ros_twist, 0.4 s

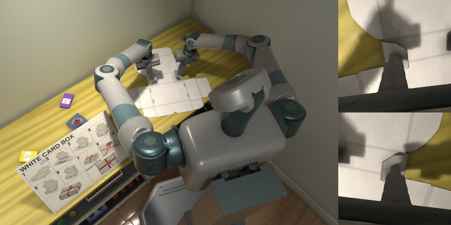R 705 -125 46, 0 18 -98, -5 -98 -18, 0. L 715 45 46, -1 -18 -98, -5 -98 18, 0. Base. Camera -229 350 1367, 45 -22 -86, -30 -95 8

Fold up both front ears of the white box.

right_twist: {linear: {x: -0.004, y: -0.077, z: 0.030}, angular: {x: -0.20, y: -0.01, z: 0.00}}
right_gripper: {position: 0.000}
left_twist: {linear: {x: 0.002, y: 0.078, z: 0.031}, angular: {x: 0.20, y: -0.01, z: 0.01}}
left_gripper: {position: 0.000}
cmd_vel: {linear: {x: 0.000, y: 0.000}, angular: {z: 0.000}}
